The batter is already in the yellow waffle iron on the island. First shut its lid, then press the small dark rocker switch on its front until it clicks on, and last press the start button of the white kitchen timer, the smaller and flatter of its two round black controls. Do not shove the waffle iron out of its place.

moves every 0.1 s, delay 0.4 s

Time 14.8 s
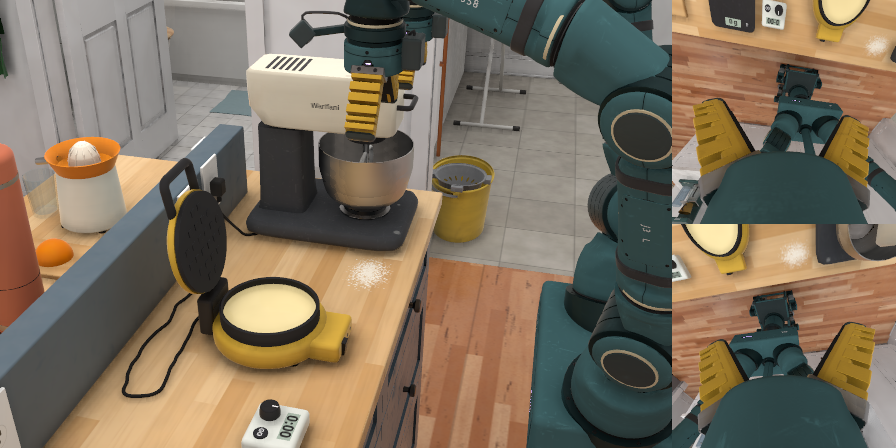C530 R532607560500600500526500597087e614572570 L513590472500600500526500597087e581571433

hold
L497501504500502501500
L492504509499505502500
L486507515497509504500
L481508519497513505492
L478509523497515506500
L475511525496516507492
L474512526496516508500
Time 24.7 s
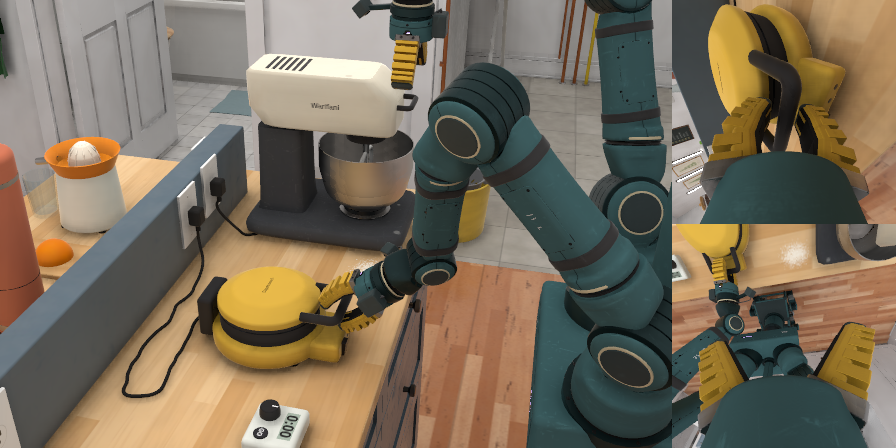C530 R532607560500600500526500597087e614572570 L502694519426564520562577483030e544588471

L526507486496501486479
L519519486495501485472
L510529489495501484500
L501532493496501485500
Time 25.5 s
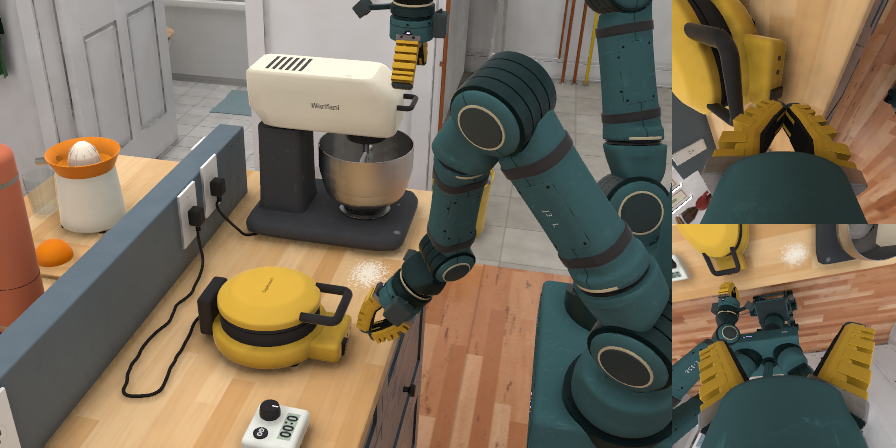C530 R532607560500600500526500597087e614572571 L516699511447583515580555477000e550583465

hold
hold
hold
hold
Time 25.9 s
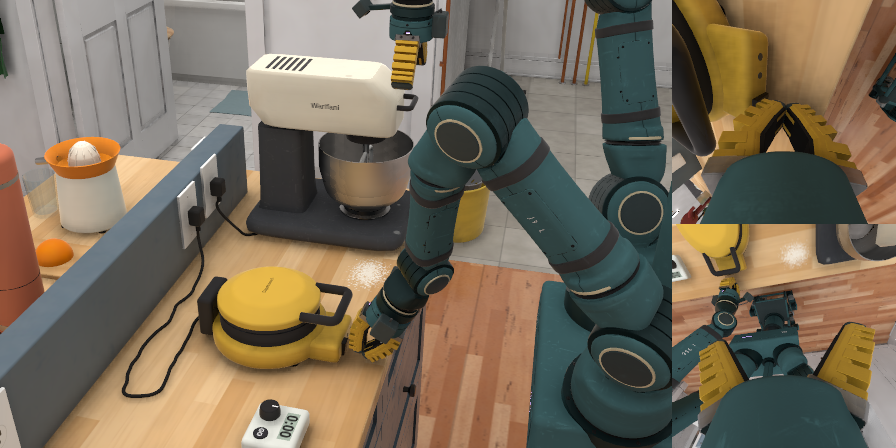C530 R532607560500600500526500597087e615572570 L513707511455588513585547475000e543588468

L497499501
L496499502
L495499502
L496500501
L496500501
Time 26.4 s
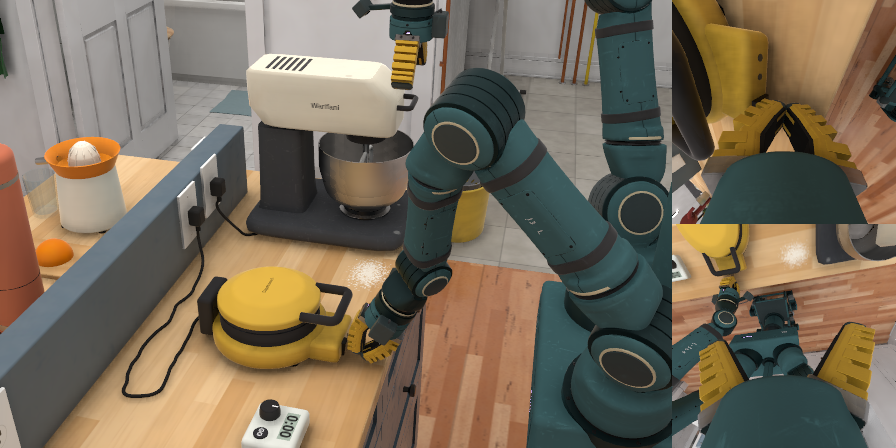C530 R532607560500600500526500597087e614572570 L513708511455588513585547475000e543589468

L495500502
L494501502
L493501502
L500500500
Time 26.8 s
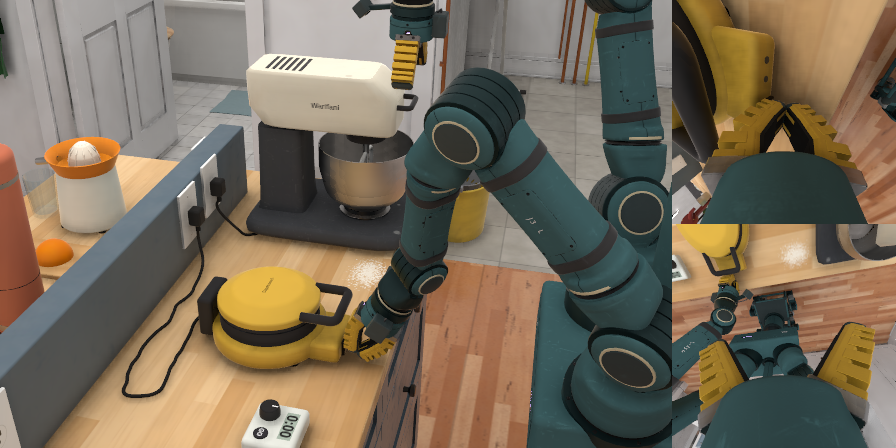C530 R532607560500600500526500597087e614572570 L512707512455588513585547475000e543589468

hold
L500501500
hold
hold
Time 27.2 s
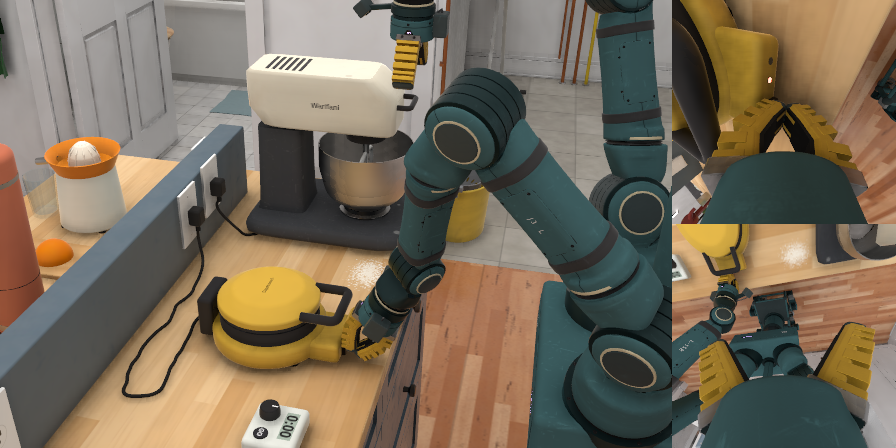C530 R532607560500600500526500597087e614572570 L511707512455588513585547475000e543589469

hold
L503498493
L505494484
L502487471
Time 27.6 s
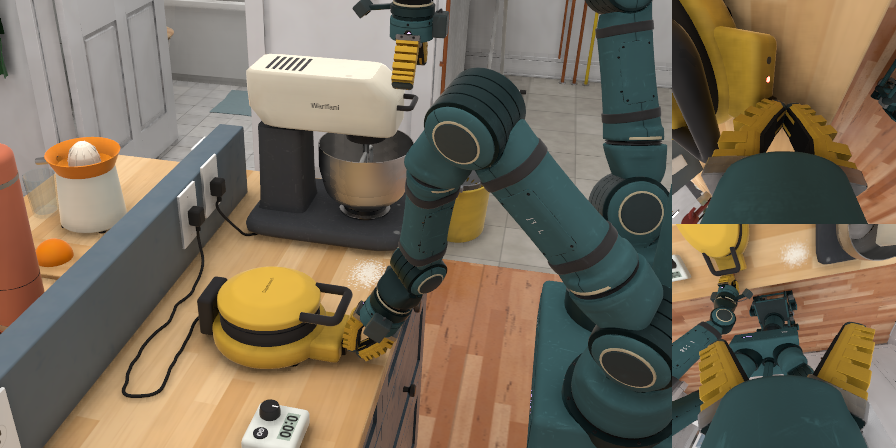C530 R532607560500600500526500597087e614572570 L511707512455588513585547475000e543589468

L496481463500500499500
L486478459
L477478458499499499500
L468480459499499498500
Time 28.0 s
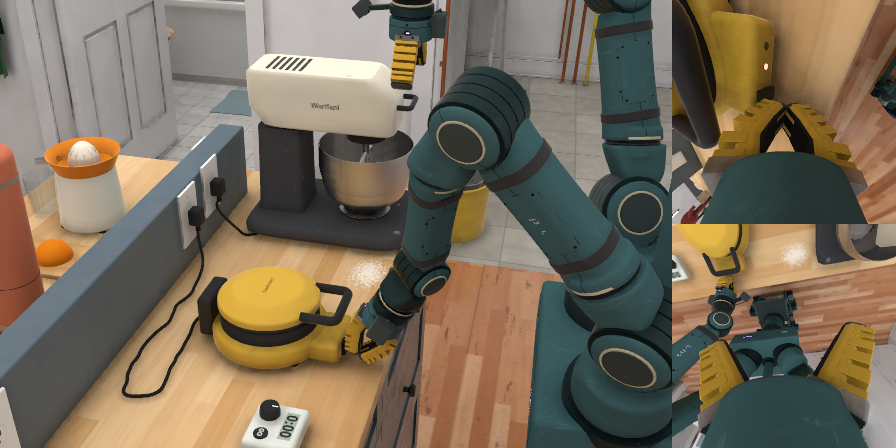C530 R532607560500600500526500597087e614572570 L512705508455588513585547475000e544587466

L464482462e516491492
L465488468500500499500e507496498
L467491473e498502491
L467495474499500499500e490508478
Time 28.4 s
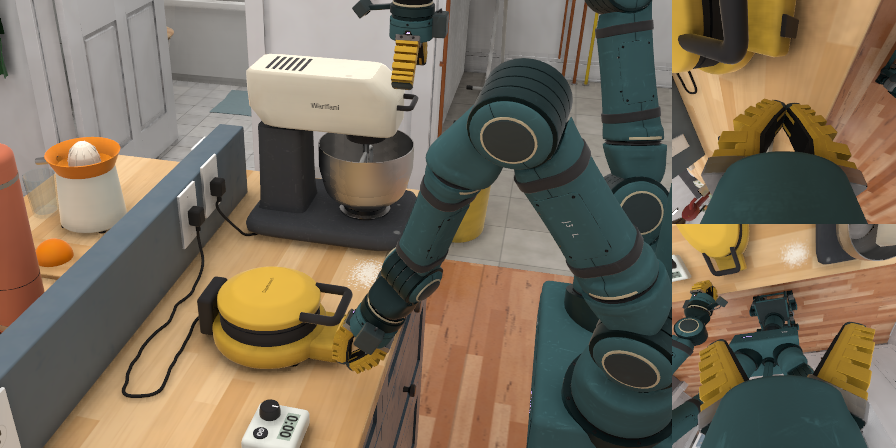C530 R532607560500600500526500597087e614572571 L505696491456589512586546476000e552581452

L463498471499499499500e484514470
L460502469499499499500e481518469
L462507471499500499500e480520475
L469510475500500499500e482519481
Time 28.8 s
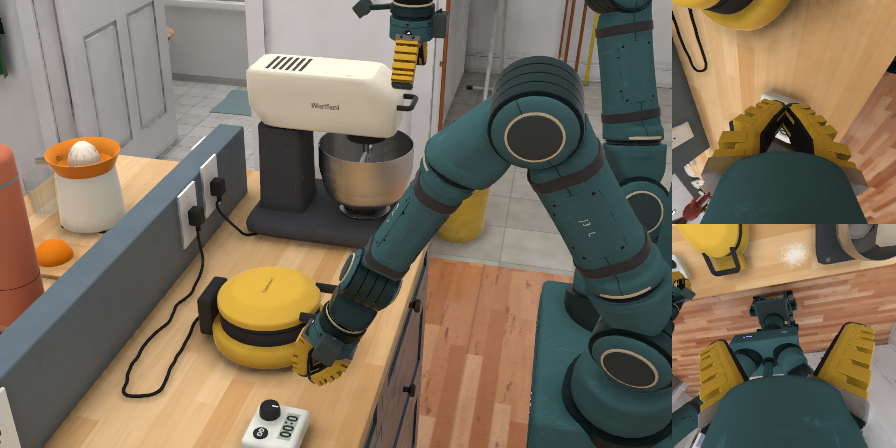C530 R532607561500600500526500597087e614572570 L491691478457590513586544476000e555579448

L479511481
L488509488
L495505495
hold
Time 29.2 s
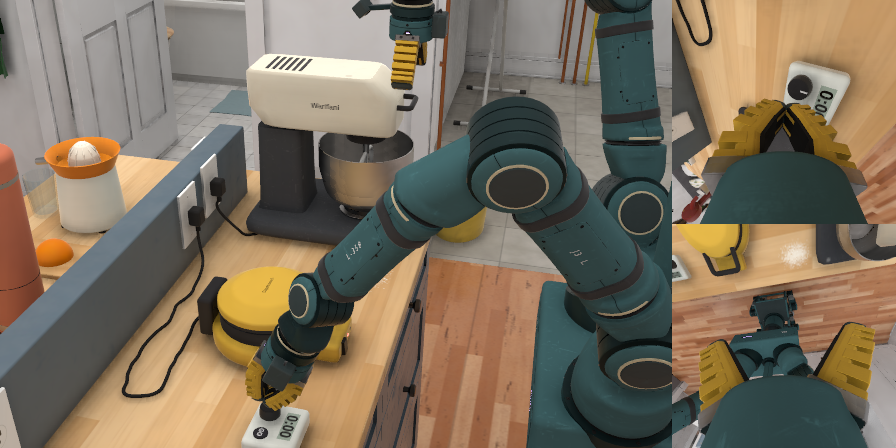C530 R532607560500600500526500597087e615572571 L475693465459591511587542476000e548586436

hold
hold
L500501500
L500503500
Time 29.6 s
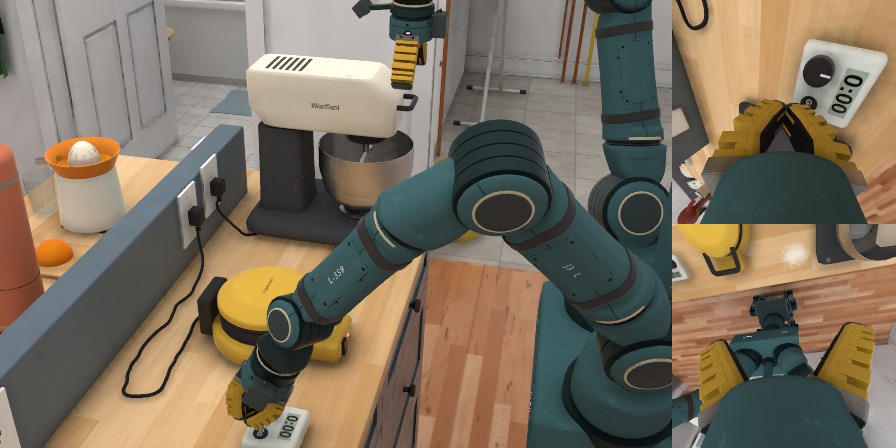C530 R532607560500600500526500597087e614572570 L470696461459591511588542477000e544590432

L500505500
L500505500
L499505499
L499505499
L500506499
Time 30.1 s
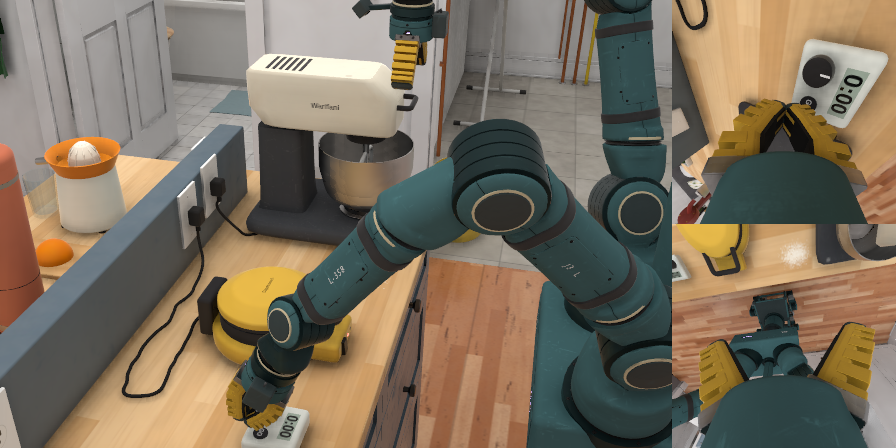C530 R532607560500600500526500597087e614572570 L471697461459591511587542477000e543590433

L500506500
L500506500
L500505500
L500504500
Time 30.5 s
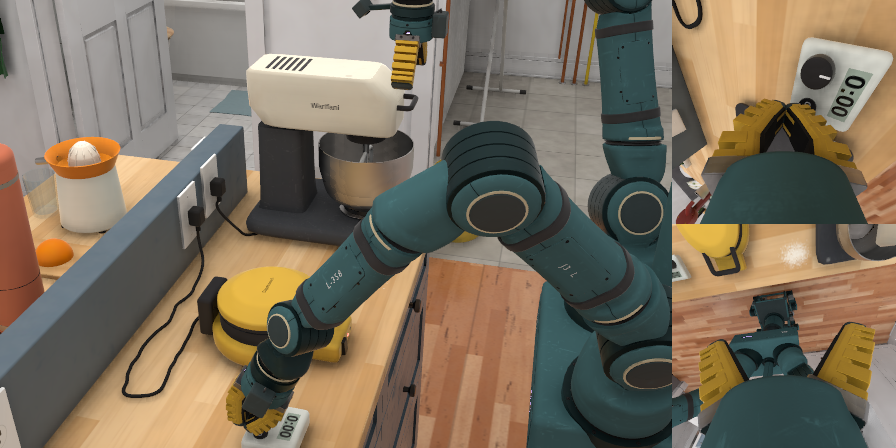C530 R532607560500600500526500597087e614572570 L470699461459591511587542477000e542591434

L500503500
L500503500
L500504500
L500505500
